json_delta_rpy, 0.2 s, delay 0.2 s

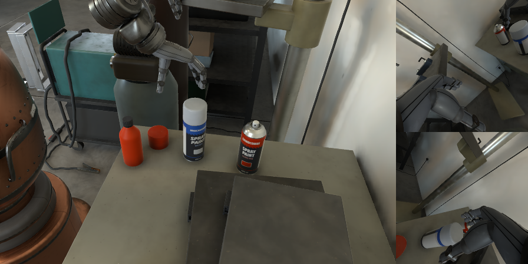R 589 -9 1003, 7 -5 -100, 95 29 5, 80, tips 13 -8 104, 17 85 105, 3 85 105, -11 85 102. L 523 265 1068, 0 1 -100, -100 4 0, 81, tips 13 10 103, 18 -89 104, 6 -90 105, -4 -89 102. Camera 615 -580 1344, 2 77 -64, 100 -1 3

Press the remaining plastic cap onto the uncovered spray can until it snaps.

{"right": {"position": {"x": -20.5, "y": 9.2, "z": -30.2}, "rotation": {"roll": -1.5, "pitch": -1.8, "yaw": -5.5}, "grip": 0.96, "thumb": {"thumb_x": -0.3, "thumb_y": 0.9, "thumb_z": -0.2}}, "left": {"position": {"x": 0.3, "y": -0.5, "z": 0.0}, "ring": {"ring_x": -1.2, "ring_y": -0.1, "ring_z": -0.4}}}
